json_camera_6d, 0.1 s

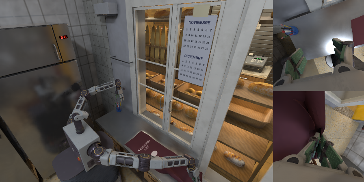R 526 792 1200, 38 92 11, 55 -13 -82, 6. L -217 99 1804, 4 87 50, 70 33 -64, 90. Camera 1944, -4 -87 -50
{"right": {"position": [0.526, 0.792, 1.200], "rotation": [0.744, -0.374, 0.554, 0.551, -0.126, -0.825], "gripper": 0.006}, "left": {"position": [-0.217, 0.099, 1.804], "rotation": [0.716, -0.370, 0.591, 0.696, 0.331, -0.637], "gripper": 0.090}}

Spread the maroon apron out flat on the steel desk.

{"right": {"position": [0.528, 0.792, 1.201], "rotation": [0.740, -0.377, 0.557, 0.553, -0.131, -0.823], "gripper": 0.020}, "left": {"position": [-0.217, 0.099, 1.804], "rotation": [0.716, -0.370, 0.591, 0.697, 0.329, -0.638], "gripper": 0.090}}
